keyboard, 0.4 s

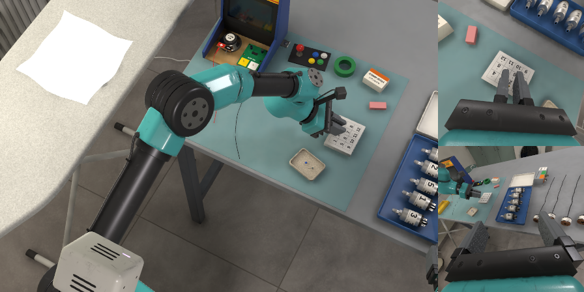R 432 1316 407, 10 34 93, 98 11 -15, 94. L 240 1475 816, 76 64 -10, -13 0 -99, 12. Camera 2350, -4 89 46, 100 5 0

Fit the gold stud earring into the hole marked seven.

L> f12 w1
